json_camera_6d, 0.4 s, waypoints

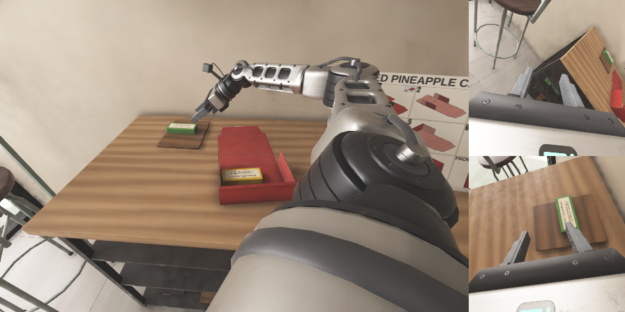R -132 -146 641, -76 47 44, 7 -62 78, 67. L -550 223 152, -15 -6 99, 80 -60 8, 50. Base. Head -57 39. Camera 1266, 0 -78 -63
{"right": {"position": [-0.132, -0.146, 0.641], "rotation": [-0.643, -0.624, -0.444, 0.067, -0.623, 0.779], "gripper": 0.067}, "left": {"position": [-0.550, 0.223, 0.152], "rotation": [-0.585, -0.798, -0.142, 0.797, -0.599, 0.082], "gripper": 0.050}, "base": [0.000, 0.000, 0.000], "head": [-1.000, 0.682]}

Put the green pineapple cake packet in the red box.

{"right": {"position": [-0.190, -0.148, 0.714], "rotation": [-0.642, -0.629, -0.438, 0.091, -0.630, 0.772], "gripper": 0.067}, "left": {"position": [-0.550, 0.223, 0.152], "rotation": [-0.585, -0.798, -0.141, 0.797, -0.599, 0.082], "gripper": 0.050}, "base": [0.000, 0.000, 0.000], "head": [-0.998, 0.682]}
